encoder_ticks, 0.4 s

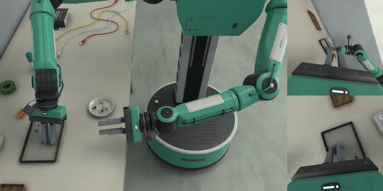R joints 67 86 -84 99 -108 47 27, 564 -603 23, 47 -6 -88, -13 -99 0, 13. L joints 54 -14 -76 60 140 -11 143, 565 -412 97, 16 -99 0, -58 -10 81, 18. Torso joints 574. Camera 1078 -270 830, -67 -1 -75, -2 100 0
2812,3029,1088,3172,823,2584,2358,13,2666,1893,1178,2733,3641,1923,3674,18,574

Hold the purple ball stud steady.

2843,2953,1111,3072,926,2781,2268,13,2666,1894,1177,2736,3641,1925,3675,18,574
